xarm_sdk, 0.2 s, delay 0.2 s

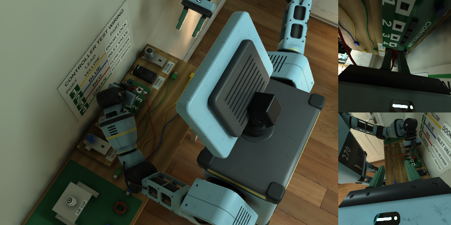R 395 -274 363, 0 85 -53, 100 0 0, 55. L 526 -60 100, 1 -60 -80, 100 1 0, 17. Base. Camera 73 425 1421, 19 -34 -92, -87 -50 1
right.set_servo_cartesian([395.2, -274.2, 363.1, -180.0, -58.3, 89.7])
right.set_gripper_position(426)
left.set_servo_cartesian([526.0, -59.8, 100.2, -179.8, 37.0, 90.9])
left.set_gripper_position(132)
base.move(0.0, 0.0, 0.0)

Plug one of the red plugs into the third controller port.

left.set_servo_cartesian([520.3, -52.9, 87.3, -179.8, 37.0, 90.7])
left.set_gripper_position(0)
